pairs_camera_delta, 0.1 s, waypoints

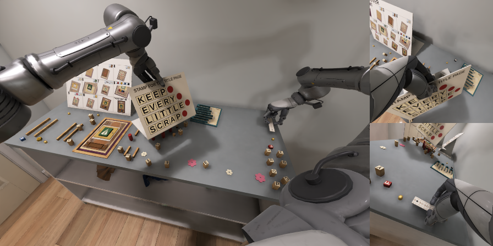R 443 4 759, -6 82 56, -96 -21 20, 6, tips 17 35 123, 19 66 124, 7 48 72, -11 44 64. L -96 -155 588, 59 66 45, 54 9 -84, 0, tips 17 -41 133, 24 -54 135, 6 -54 133, -11 -52 131. Base. Head -28 41. Camera 533, 0 -75 -66

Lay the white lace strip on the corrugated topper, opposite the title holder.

R: position x=-9 y=-12 z=-14 rotation rx=+0.0 ry=+0.2 rz=+0.2 grip=-6 thumb thumb_x=+0 thumb_y=+4 thumb_z=-1 index index_x=+1 index_y=-5 index_z=-2 middle middle_x=+0 middle_y=+0 middle_z=+0 ring ring_x=+0 ring_y=+0 ring_z=+0 | L: position x=+0 y=+0 z=-1 rotation rx=-0.1 ry=+0.0 rz=+0.0 thumb thumb_x=-6 thumb_y=-31 thumb_z=-15 index index_x=-4 index_y=+21 index_z=-12 middle middle_x=-1 middle_y=+5 middle_z=-4 ring ring_x=+0 ring_y=+7 ring_z=-3 | base forward=-1 left=+0 turn_left=+0.0 | head pan=-0.1 tilt=+0.0
